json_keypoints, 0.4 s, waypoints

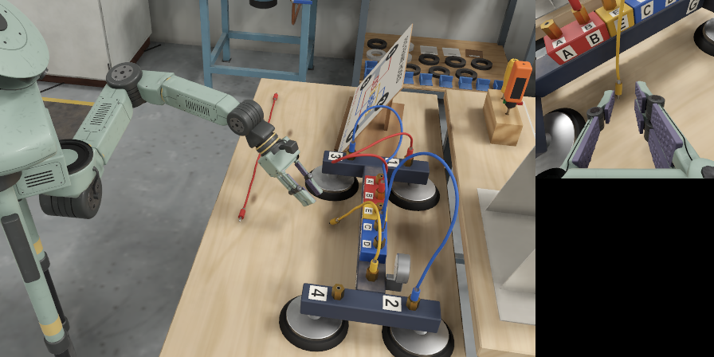R 761 -170 99, 43 -62 -65, -89 -42 -19, 28. Base. Camera 182 -1110 1023, 34 70 -62, 90 -43 1
{"arm": {"points": [709.1, -95.1, 177.3, 782.6, -159.7, 103.8, 739.6, -180.0, 94.6]}, "base": [0.0, 0.0, 0.000]}

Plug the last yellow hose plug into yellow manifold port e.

{"arm": {"points": [727.2, -100.2, 155.9, 800.9, -164.5, 82.3, 757.6, -183.2, 71.3]}, "base": [-0.1, -0.2, 0.000]}
